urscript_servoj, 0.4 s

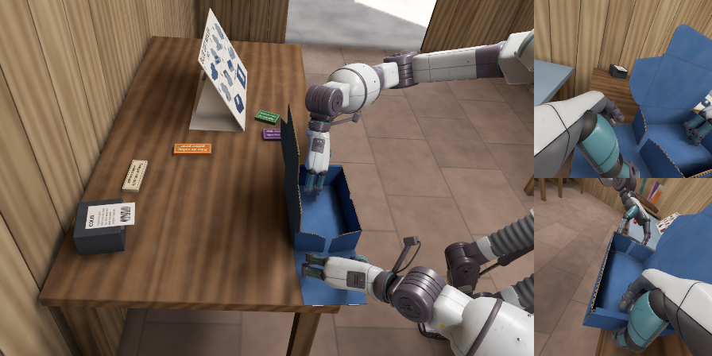R joints 77 44 -55 103 77 -72 -29, 678 -122 804, -3 -10 -99, 25 96 -11, 38, tips 21 26 153, 30 83 153, 6 85 153. L joints 52 63 -42 116 61 -29 61, 671 186 837, 4 -74 -67, -100 -5 -1, 89, tips 21 -3 153, 30 -113 155, 5 -112 154. Torso joints 413. Base. Camera 899 818 1673, -6 -74 -67, -100 2 7
servoj([1.3466, 0.7655, -0.9626, 1.8061, 1.3421, -1.2512, -0.4987]) # right
rq_move(174) # right
set_thumb([0.021, 0.026, 0.153]) # right
set_index([0.030, 0.083, 0.153]) # right
set_middle([0.006, 0.085, 0.153]) # right
servoj([0.9153, 1.0996, -0.7318, 2.0213, 1.0695, -0.5095, 1.0632]) # left
rq_move(64) # left
set_thumb([0.021, -0.003, 0.153]) # left
set_index([0.030, -0.113, 0.155]) # left
set_middle([0.005, -0.112, 0.154]) # left
set_torso([0.413])
set_base([0.000, 0.000, 0.0000])

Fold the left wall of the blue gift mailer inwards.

servoj([1.3466, 0.7612, -0.9745, 1.8015, 1.3248, -1.2565, -0.4970]) # right
rq_move(209) # right
set_thumb([0.022, 0.039, 0.151]) # right
set_index([0.030, 0.081, 0.153]) # right
set_middle([0.006, 0.083, 0.153]) # right
servoj([0.8495, 1.1558, -0.7160, 2.0665, 0.9593, -0.4430, 1.2098]) # left
rq_move(62) # left
set_thumb([0.022, -0.003, 0.153]) # left
set_middle([0.005, -0.113, 0.154]) # left
set_torso([0.412])
set_base([0.000, 0.000, -0.0001])
